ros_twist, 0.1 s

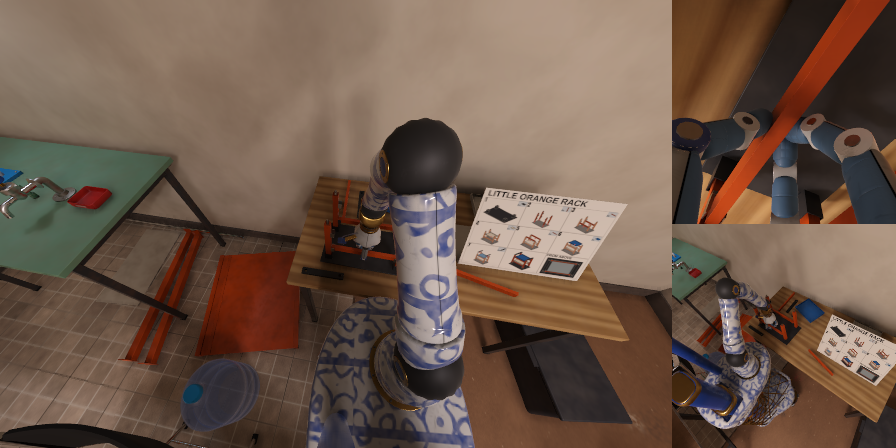R 415 81 845, 0 1 -100, 99 -10 0, 4, tips 0 -17 145, 4 5 145, -6 5 144. Base. Camera 12 156 1556, 58 4 -81, 7 -100 0

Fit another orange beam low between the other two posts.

twist: {linear: {x: 0.000, y: 0.000, z: 0.000}, angular: {x: 0.00, y: 0.00, z: 0.00}}
gripper: {position: 0.003}
thumb: {thumb_x: 0.000, thumb_y: -0.042, thumb_z: 0.016}
index: {index_x: 0.052, index_y: 0.036, index_z: 0.031}
middle: {middle_x: -0.051, middle_y: 0.031, middle_z: 0.026}
cmd_vel: {linear: {x: 0.000, y: 0.000}, angular: {z: 0.00}}
